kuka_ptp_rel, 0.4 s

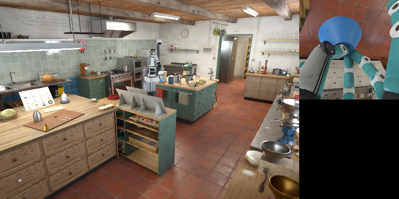R joints 9 4 117 18 59 -97, 498 1 358, 5 26 -96, 20 94 27, 4, tips 0 -11 146, 89 -29 145, 6 7 145, -6 8 146, -89 -29 145. Torso joints 860. Base. Camera 3288 -1436 975, -88 38 -30, 40 92 0

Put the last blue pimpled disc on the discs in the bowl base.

GRIP(0.0)
SET_base({forward -97.8, left -60.3, turn_left 1.00})
